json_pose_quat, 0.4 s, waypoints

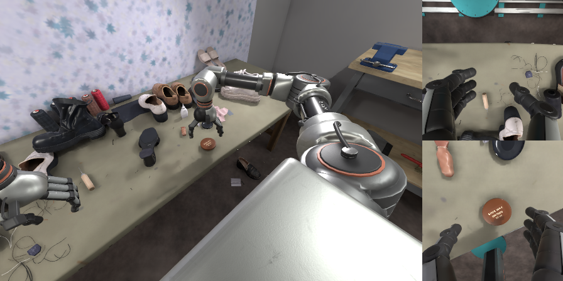R 517 -373 92, 0 0 -100, -44 -90 0, 111, tips 0 -65 145, 23 64 146, 0 63 147, -23 64 147. L 480 149 183, 0 0 -100, 7 100 0, 58, tips 0 39 145, 23 -37 146, 0 -37 146, -23 -37 146. Base. Camera 110 -53 598, 51 -45 -73, -66 -76 0
{"right": {"position": [0.517, -0.373, 0.092], "rotation": [0.002, -0.974, 0.227, -0.002], "gripper": 0.111, "thumb": [0.000, -0.065, 0.145], "index": [0.023, 0.064, 0.146], "middle": [0.000, 0.063, 0.147], "ring": [-0.023, 0.064, 0.147]}, "left": {"position": [0.480, 0.149, 0.183], "rotation": [0.001, -0.033, -0.999, 0.001], "gripper": 0.058, "thumb": [0.000, 0.039, 0.145], "index": [0.023, -0.037, 0.146], "middle": [0.000, -0.037, 0.146], "ring": [-0.023, -0.037, 0.146]}, "base": [0.000, 0.000, 0.000]}

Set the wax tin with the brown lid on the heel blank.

{"right": {"position": [0.512, -0.378, 0.087], "rotation": [0.001, -0.974, 0.227, 0.001], "gripper": 0.112, "index": [0.023, 0.064, 0.147], "middle": [0.000, 0.064, 0.147]}, "left": {"position": [0.480, 0.150, 0.183], "rotation": [0.002, -0.033, -0.999, 0.001], "index": [0.023, -0.036, 0.147], "middle": [0.000, -0.036, 0.146]}}
